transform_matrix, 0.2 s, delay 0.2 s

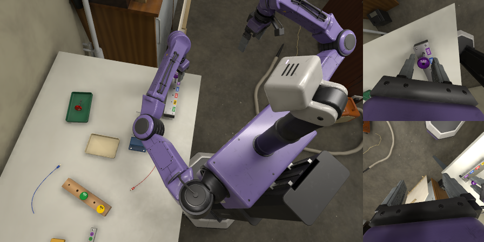R 367 -337 269, 0 0 -100, 0 100 0, 94. L 516 -75 99, 0 0 -100, -99 -15 0, 44. Base. Camera 110 334 949, 24 -30 -92, -66 -75 7
right matrix: -1.000 0.000 0.000 0.367 0.000 1.000 0.000 -0.337 0.000 0.000 -1.000 0.269; gripper: 0.094
left matrix: 0.148 -0.989 0.003 0.516 -0.989 -0.148 0.000 -0.075 0.001 -0.003 -1.000 0.099; gripper: 0.044
base: 0.000 0.000 0.000

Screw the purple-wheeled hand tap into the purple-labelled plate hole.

right matrix: -1.000 0.001 0.000 0.367 0.001 1.000 0.000 -0.337 0.000 0.000 -1.000 0.269
left matrix: 0.147 -0.989 0.004 0.516 -0.989 -0.147 0.000 -0.074 0.001 -0.004 -1.000 0.131
